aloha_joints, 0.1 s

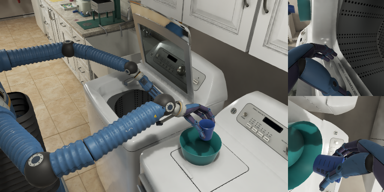R joints 115 79 -97 81 72 -45 -39, 796 -859 1109, 40 -64 -66, 86 50 4, 67, tips 15 -1 143, 23 80 143, 6 81 143, -11 80 138. L joints 94 3 -93 65 82 -34 -44, 926 -282 899, 63 -7 -77, 11 99 0, 116, tips 15 27 139, 23 -111 142, 6 -111 142, -10 -112 137. Torso joints 288. Camera 159 -1416 1848, 42 70 -58, 86 -52 0
[1.640, 0.057, -1.629, 1.135, 1.436, -0.595, -0.765, 1.00, 0.015, 0.027, 0.139, 0.023, -0.111, 0.142, 0.006, -0.111, 0.142, -0.010, -0.112, 0.137, 2.000, 1.387, -1.694, 1.417, 1.256, -0.779, -0.674, 0.57, 0.015, -0.001, 0.143, 0.023, 0.080, 0.143, 0.006, 0.081, 0.143, -0.011, 0.080, 0.138, 0.288]

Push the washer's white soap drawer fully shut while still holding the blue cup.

[1.627, 0.037, -1.608, 1.074, 1.469, -0.601, -0.831, 1.00, 0.015, 0.027, 0.139, 0.023, -0.111, 0.142, 0.006, -0.111, 0.142, -0.011, -0.111, 0.137, 2.000, 1.387, -1.694, 1.417, 1.256, -0.779, -0.674, 0.44, 0.016, 0.015, 0.146, 0.022, 0.068, 0.141, 0.007, 0.074, 0.141, -0.011, 0.076, 0.137, 0.288]
